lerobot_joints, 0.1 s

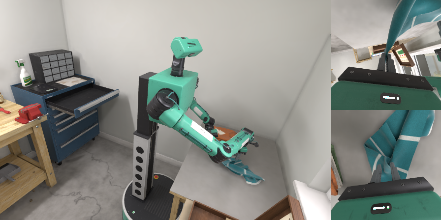R joints 59 -7 -83 64 61 -86 -131, 541 165 893, -5 0 -100, 36 -93 -2, 26. L joints -14 47 -30 131 58 -36 -62, 353 109 948, 35 -79 -50, 90 14 41, 5. Torso joints 782. Base. Camera 384 -972 1740, -32 82 -47, 91 41 10
{"right_j1.pos": 59.1, "right_j2.pos": -7.4, "right_j3.pos": -83.3, "right_j4.pos": 63.6, "right_j5.pos": 60.7, "right_j6.pos": -86.3, "right_j7.pos": -130.9, "right_grip.pos": 24, "left_j1.pos": -14.0, "left_j2.pos": 47.2, "left_j3.pos": -29.5, "left_j4.pos": 131.3, "left_j5.pos": 58.3, "left_j6.pos": -35.7, "left_j7.pos": -61.6, "left_grip.pos": 4, "t1.pos": 782.1, "forward.pos": 0.0, "left.pos": 0.0, "turn_left.pos": 0.0}

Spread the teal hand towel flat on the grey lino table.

{"right_j1.pos": 58.4, "right_j2.pos": -8.2, "right_j3.pos": -83.7, "right_j4.pos": 62.1, "right_j5.pos": 60.1, "right_j6.pos": -85.3, "right_j7.pos": -131.1, "right_grip.pos": 23, "left_j1.pos": -14.0, "left_j2.pos": 47.3, "left_j3.pos": -29.6, "left_j4.pos": 131.3, "left_j5.pos": 58.4, "left_j6.pos": -35.7, "left_j7.pos": -61.7, "left_grip.pos": 0, "t1.pos": 782.1, "forward.pos": 0.2, "left.pos": 0.1, "turn_left.pos": 0.0}
